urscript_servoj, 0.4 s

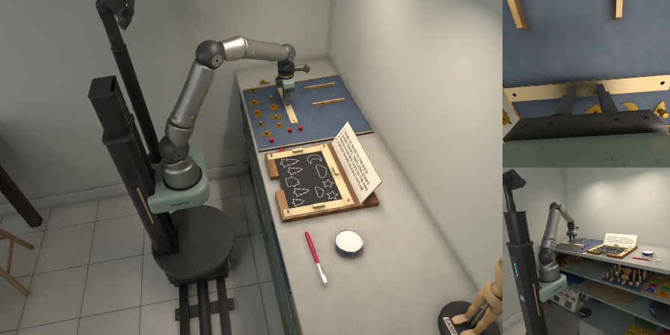R joints -21 28 6 88 -3 64 28, 540 235 28, 0 0 -100, -1 -100 0, 39. Torso joints 280. Base. Camera 232 -1123 1010, 6 70 -71, 98 -16 -8
servoj([-0.3666, 0.4938, 0.0999, 1.5383, -0.0509, 1.1123, 0.4830])
rq_move(164)
set_torso([0.280])
set_base([0.000, 0.000, 0.0000])

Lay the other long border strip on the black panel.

servoj([-0.3615, 0.4775, 0.1001, 1.5294, -0.0487, 1.1370, 0.4767])
rq_move(255)
